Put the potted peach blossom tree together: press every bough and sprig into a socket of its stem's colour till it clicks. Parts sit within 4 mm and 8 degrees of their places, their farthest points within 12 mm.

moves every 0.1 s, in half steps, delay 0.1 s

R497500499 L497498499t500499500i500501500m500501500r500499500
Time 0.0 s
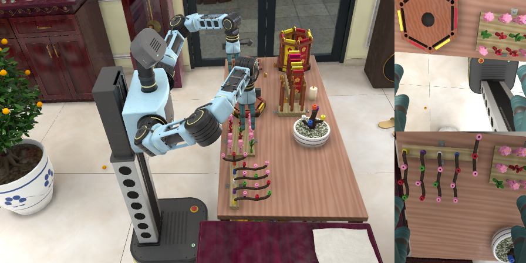C540 R531715524500600500501500600112t519434631i519566631m481566631r481434631e491673460 L526716625500600500499500400112t519566631i519434631m481434631r481566631e465679666

R502500481500506500500 Lt500488500i500512500m500512500r500488500
R511498454500514500500
R519498421500522500500 Lt500489500i500511500m500511500r500489500
R524500395500530500500 Lt500489500i500511500m500511500r500489500
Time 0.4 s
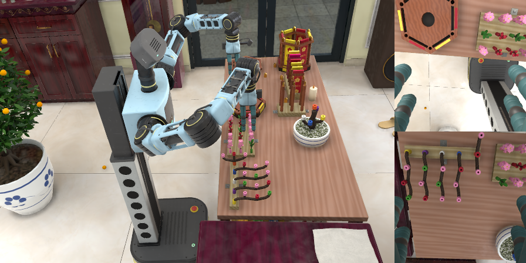C540 R532715520500600500506500600112t519434631i519566631m481566631r481434631e490674459 L526716625500600500498500400096t519555631i519444631m481444631r481556631e465679666

R523500375500536500500e463518438 Lt500489500i500511500m500511500r500489500
R520500363500540500500e454518433 Lt500489500i500511500m500511500r500489500
R511498359500542500500 Lt500489500i500511500m500511500r500489500
R503498360499542498500 Lt500489500i500511500m500511500r500489500
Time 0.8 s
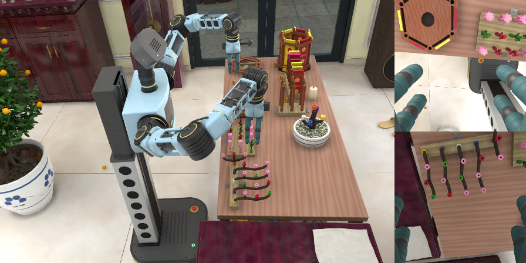C540 R537715498500600501528499596112t519434631i519566631m481566631r481434631e483678446 L526716625500600500498500400069t519541631i519457631m481457631r481543631e465679666

R497500370497538499500 Lt500500499i500501500m500501500r500499500
R493500385497534499500 Lt500493499i500511499m500511499r500489499
R492500415498526501500 Lt500497500i500505500m500505500r500495500
R493500450
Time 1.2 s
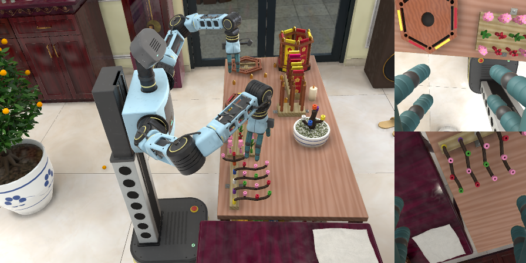C540 R537715481500600501545499590112t519434631i519566631m481566631r481434631e477681439 L526716625500600500498500400056t519536631i519464631m481464631r481536631e465679666

Lt500494500i500509499m500509499r500491499
L498500501t500499500i500501500m500501500r500499500
R497498499
Lt500502500i500497500m500497500r500503500
